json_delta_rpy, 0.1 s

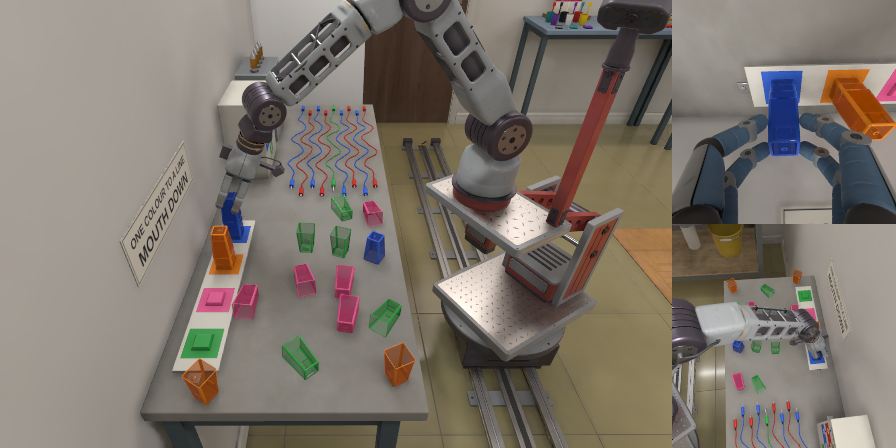R 957 -179 116, 37 -20 -91, 49 87 1, 34, tips 18 -25 147, 18 25 147, -18 24 147, -18 -24 147. Base. Camera 1152 667 680, -39 -69 -61, -87 50 0

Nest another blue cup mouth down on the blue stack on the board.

{"arm": {"grip": 0.33, "thumb": {"thumb_x": 0.0, "thumb_y": -4.2, "thumb_z": 0.0}, "index": {"index_x": 0.0, "index_y": 3.2, "index_z": 0.0}, "middle": {"middle_x": 0.0, "middle_y": 4.2, "middle_z": 0.0}, "ring": {"ring_x": 0.0, "ring_y": -4.2, "ring_z": 0.0}}}
